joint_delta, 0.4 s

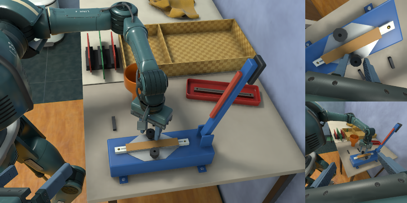R joints 18 60 31 126 -48 88 -46, 301 -243 359, 20 90 -39, 93 -5 37, 110. L joints 86 26 -89 94 -93 90 -45, 466 76 91, 0 0 -100, -92 39 0, 39. Torso joints 428. Base. Camera 517 -490 847, -6 67 -74, 99 13 4

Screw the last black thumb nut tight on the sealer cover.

L489500513500491509997500 B500500500
